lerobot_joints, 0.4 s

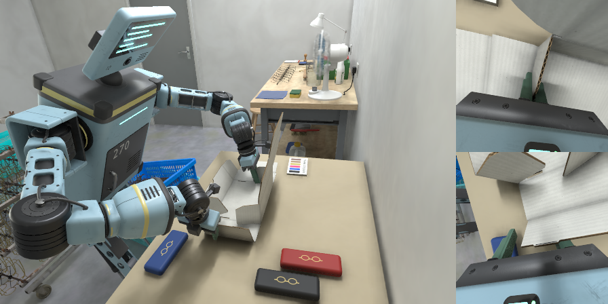R joints 106 54 -97 106 102 -64 -39, 454 -201 856, -11 39 -91, 99 -6 -15, 66. L joints 98 33 -86 97 61 -80 65, 551 142 837, 25 0 -97, -2 -100 0, 2. Torso joints 421. Base. Camera 756 -800 1452, -28 85 -45, 96 28 -8
{"right_j1.pos": 106.2, "right_j2.pos": 53.9, "right_j3.pos": -97.2, "right_j4.pos": 105.5, "right_j5.pos": 102.4, "right_j6.pos": -64.2, "right_j7.pos": -39.1, "right_grip.pos": 60, "left_j1.pos": 97.6, "left_j2.pos": 32.7, "left_j3.pos": -86.4, "left_j4.pos": 97.0, "left_j5.pos": 61.4, "left_j6.pos": -79.6, "left_j7.pos": 65.1, "left_grip.pos": 2, "t1.pos": 420.8, "forward.pos": 0.0, "left.pos": 0.0, "turn_left.pos": 0.0}

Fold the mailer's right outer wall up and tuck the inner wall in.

{"right_j1.pos": 107.3, "right_j2.pos": 50.9, "right_j3.pos": -100.8, "right_j4.pos": 108.8, "right_j5.pos": 87.3, "right_j6.pos": -64.0, "right_j7.pos": -31.1, "right_grip.pos": 60, "left_j1.pos": 96.1, "left_j2.pos": 32.3, "left_j3.pos": -87.4, "left_j4.pos": 95.7, "left_j5.pos": 60.0, "left_j6.pos": -78.1, "left_j7.pos": 65.6, "left_grip.pos": 0, "t1.pos": 419.8, "forward.pos": -0.1, "left.pos": -0.1, "turn_left.pos": 0.0}
